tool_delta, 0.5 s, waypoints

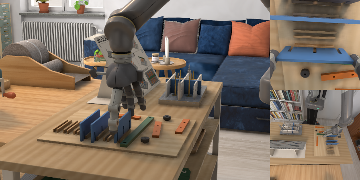R -39 412 1228, 1 100 1, 31 -1 95, 140, tips 0 -83 177, 30 113 166, 0 80 179, -30 113 166. Camera 1264, 0 26 97, 100 1 0

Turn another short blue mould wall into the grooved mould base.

R492554423500500518485t500525505i500485509m500457502r500485509
